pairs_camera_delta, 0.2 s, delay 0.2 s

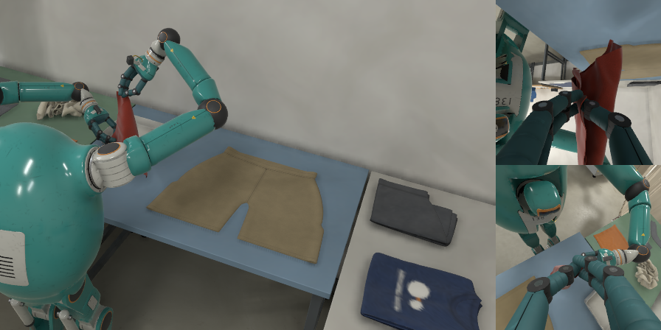R -406 -239 1741, -67 67 32, -53 -74 42, 0, tips 0 -4 146, 12 0 146, -12 5 149. L -480 -89 1882, 59 77 -23, 71 -37 60, 0, tips 0 6 146, 12 -1 147, -12 -3 148. Base. Camera 2093, 9 -80 -60

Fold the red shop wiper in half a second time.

R: position x=+0 y=+0 z=+0 thumb thumb_x=+0 thumb_y=+15 thumb_z=-8 index index_x=+0 index_y=-9 index_z=-5 middle middle_x=+0 middle_y=-15 middle_z=-7 | L: thumb thumb_x=+0 thumb_y=-15 thumb_z=-8 index index_x=+0 index_y=+11 index_z=-6 middle middle_x=+0 middle_y=+13 middle_z=-6 | base forward=+0 left=+0 turn_left=+0.0
